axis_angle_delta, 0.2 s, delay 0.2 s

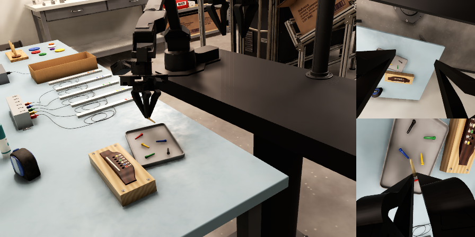R 456 -74 79, 24 19 -95, 91 30 29, 6. L 283 76 277, 2 6 -100, 8 100 6, 66. Camera 816 633 449, -49 -75 -45, -81 58 -10

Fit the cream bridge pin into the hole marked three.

right position: 3.5 3.4 1.8; rotation: -0.44 -0.59 0.67 32.1; gripper: 0.2
left position: 0.0 0.0 0.0; rotation: 0.31 0.95 -0.05 0.1
